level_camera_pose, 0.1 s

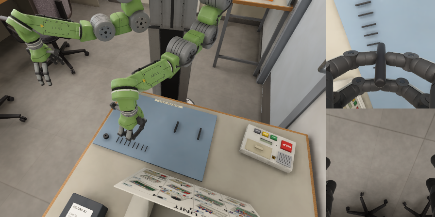R -541 633 699, 0 100 0, -8 0 -100, 126, tips 18 -74 147, 18 74 147, -18 74 147, -18 -74 147. L -121 679 390, -2 100 0, 55 1 83, 5, tips 18 10 130, 18 -11 131, -18 -5 128, -18 5 129. Base. Camera 1579, 0 80 60, 100 0 0
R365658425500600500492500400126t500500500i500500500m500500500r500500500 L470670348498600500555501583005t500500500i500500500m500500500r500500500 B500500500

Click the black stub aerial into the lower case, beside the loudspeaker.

L485670345499600500555500584000t500485489i500525482m500520485r500480485
